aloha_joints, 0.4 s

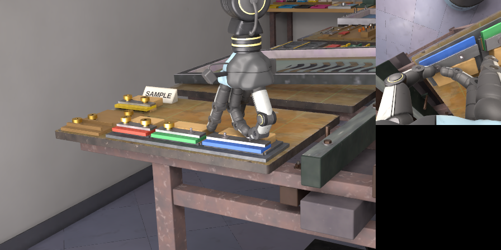R joints 17 38 10 107 -12 36 -102, 689 -108 40, 0 -2 -100, -22 98 -2, 9, tips 0 -18 158, 30 110 169, 0 14 160, -30 105 170. Torso joints 588. Base. Camera 295 -1281 431, 21 94 -28, 97 -24 -6
[0.294, 0.659, 0.169, 1.876, -0.207, 0.623, -1.783, 0.06, 0.000, -0.018, 0.158, 0.030, 0.110, 0.169, 0.000, 0.014, 0.160, -0.030, 0.105, 0.170, 0.588, 0.000, 0.000, 0.000]

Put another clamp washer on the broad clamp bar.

[0.294, 0.667, 0.167, 1.878, -0.210, 0.611, -1.781, 0.00, 0.000, -0.016, 0.157, 0.030, 0.114, 0.166, 0.000, 0.009, 0.158, -0.030, 0.105, 0.171, 0.589, 0.000, 0.000, 0.000]
